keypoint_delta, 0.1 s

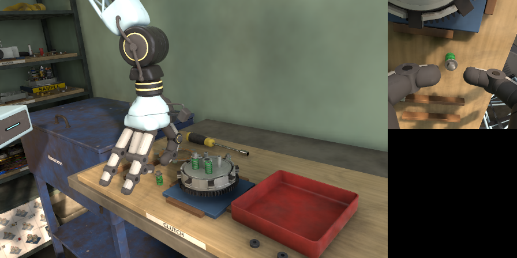R -109 307 637, -1 100 -3, -60 -3 -80, 27, tips 0 -26 158, 30 119 162, 0 24 160, -30 125 157. Camera 371, -2 32 95, 100 7 0

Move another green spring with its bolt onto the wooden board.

R512470494498500506500500494t500500500i500506494m500500500r500500500
